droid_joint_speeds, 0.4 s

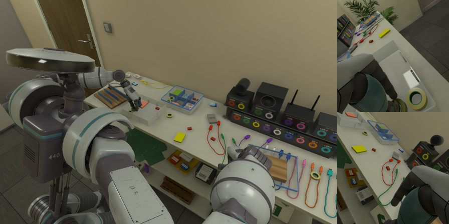R joints 86 122 -77 125 120 -37 -41, 392 -567 164, 1 -1 -100, 87 50 0, 19, tips 21 31 153, 23 86 155, 9 55 93. L joints 82 62 -66 111 100 -62 -52, 599 209 26, 0 -1 -100, -1 100 -1, 0, tips 21 -44 153, 24 -71 155, 8 -54 87. Torso joints 431. Base. Camera -162 -666 943, 60 46 -65, 58 -82 -5

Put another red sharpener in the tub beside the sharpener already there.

[0.00, 0.00, 0.00, 0.00, 0.00, 0.00, 0.00, 0.84, 0.000, 0.000, 0.000, 0.000, 0.000, 0.000, 0.000, 0.000, 0.000, 0.00, 0.00, 0.00, 0.00, 0.00, 0.00, 0.00, 0.97, 0.001, 0.008, 0.000, -0.001, -0.006, 0.000, 0.000, 0.000, 0.007, 0.000, 0.000, 0.000, 0.000]
